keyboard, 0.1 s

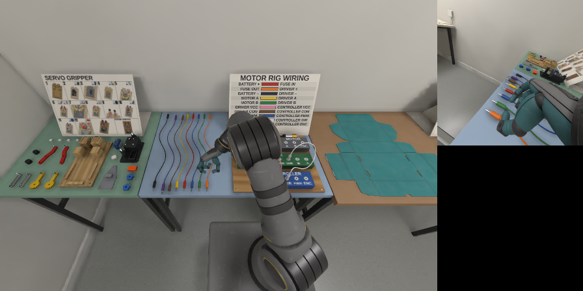R -38 631 351, 1 89 -45, -100 0 -1, 13, tips 14 21 91, 14 57 92, 5 36 62. Base. Head 0 52. Camera 703, 0 79 62, 100 0 0

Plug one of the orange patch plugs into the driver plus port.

> f9 s1
